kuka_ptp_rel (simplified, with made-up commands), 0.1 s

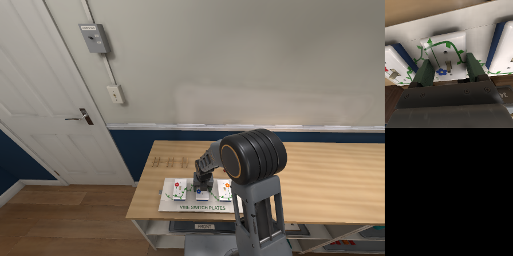R joints -20 23 129 0 28 20, 383 115 60, 0 0 -100, -2 -100 0, 69. Torso joints 488. Base. Camera 27 167 731, 80 0 -60, 1 -100 0

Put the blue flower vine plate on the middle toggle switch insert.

PTP_REL {A1 -0.03, A2 0.07, A3 -0.04, A4 -0.10, A5 -0.02, A6 0.11}
GRIP(83.7)
